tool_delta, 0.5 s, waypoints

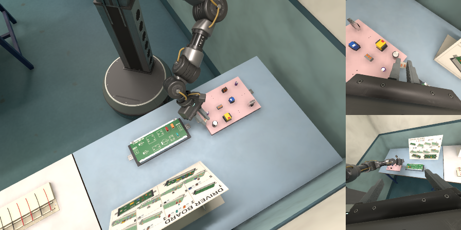R -443 425 587, 68 56 -47, -61 9 -79, 110. L 66 947 335, 56 73 -38, -56 0 -83, 17. Camera 1037, -7 93 36, 100 7 0

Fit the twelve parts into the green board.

R500500500500500500500 L461578464452500551483
